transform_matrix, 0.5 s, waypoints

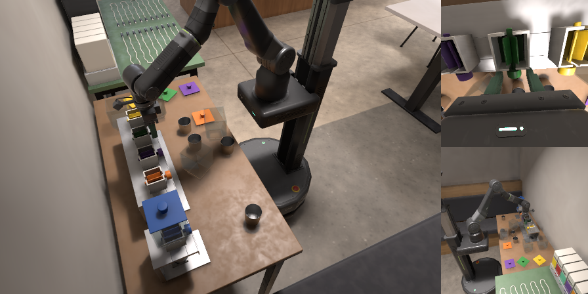R 617 88 175, 0 2 -100, 1 -100 -2, 46. Base. Camera 652 853 912, -24 -61 -76, -92 39 -1
matrix: 1.000 0.015 -0.002 0.617 0.015 -1.000 0.018 0.088 -0.002 -0.018 -1.000 0.175; gripper: 0.046
base: 0.000 0.000 0.000

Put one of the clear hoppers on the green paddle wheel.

matrix: 1.000 0.026 -0.001 0.554 0.026 -0.999 0.019 0.079 0.000 -0.019 -1.000 0.219; gripper: 0.082
base: 0.000 0.000 -0.001
